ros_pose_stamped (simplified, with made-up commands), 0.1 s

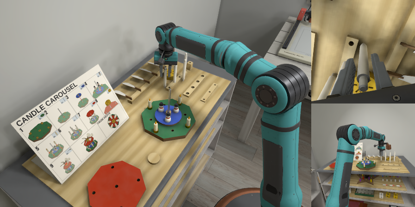R 739 -355 99, 0 0 -100, 91 42 -1, 28. Base. Camera 323 521 834, 34 -63 -70, -88 -48 0
pose: {position: {x: 0.7388, y: -0.3548, z: 0.0994}, orientation: {x: -0.538, y: -0.843, z: 0.002, w: 0.002}}
gripper: {position: 0.0278}
base: {forward: 0.0000, left: 0.0000, turn_left: 0.000}

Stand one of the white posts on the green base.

pose: {position: {x: 0.7394, y: -0.3546, z: 0.0986}, orientation: {x: -0.538, y: -0.843, z: 0.002, w: 0.002}}
gripper: {position: 0.0000}
base: {forward: 0.0000, left: 0.0001, turn_left: 0.000}
